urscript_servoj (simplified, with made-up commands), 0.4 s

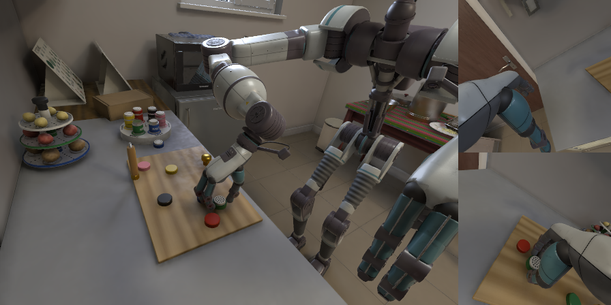R joints 102 34 -96 109 38 -84 96, 725 -44 859, 0 0 -100, 97 -25 0, 38, tips 21 30 153, 30 87 155, 6 88 154. L joints 82 60 -42 115 56 -86 42, 721 318 1079, 0 0 -100, -100 0 0, 119, tips 22 14 152, 30 -130 154, 6 -130 154. Torso joints 455. Base. Camera 1030 312 1311, -56 -63 -53, -78 61 10
right: servoj([1.7867, 0.5952, -1.6726, 1.8998, 0.6612, -1.4576, 1.6732])
right: rq_move(175)
right: set_thumb([0.021, 0.030, 0.153])
right: set_index([0.030, 0.087, 0.155])
right: set_middle([0.006, 0.088, 0.154])
left: servoj([1.4280, 1.0434, -0.7299, 2.0105, 0.9773, -1.5020, 0.7387])
left: rq_move(0)
left: set_thumb([0.022, 0.014, 0.152])
left: set_index([0.030, -0.130, 0.154])
left: set_middle([0.006, -0.130, 0.154])
set_torso([0.455])
set_base([0.000, 0.000, 0.0000])

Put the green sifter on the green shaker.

right: servoj([1.8366, 0.7223, -1.6648, 1.9528, 0.7112, -1.3709, 1.5574])
right: rq_move(177)
right: set_thumb([0.021, 0.031, 0.152])
right: set_index([0.030, 0.086, 0.154])
right: set_middle([0.006, 0.089, 0.154])
left: servoj([1.4293, 1.0425, -0.7302, 2.0117, 0.9767, -1.5041, 0.7398])
set_base([0.000, 0.000, 0.0001])
